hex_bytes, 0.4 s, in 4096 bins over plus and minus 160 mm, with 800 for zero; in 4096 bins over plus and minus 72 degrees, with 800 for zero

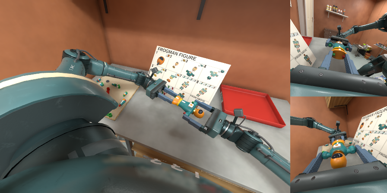R 202 377 310, -75 -4 66, 66 0 75, 102. L 129 369 373, 76 8 -64, -65 0 -76, 38. Base. Head 47 44. Camera 528, 0 69 72, 100 0 0

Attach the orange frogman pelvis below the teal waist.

8028097D88008008002A68087F87D6800800800FF0800800800800800
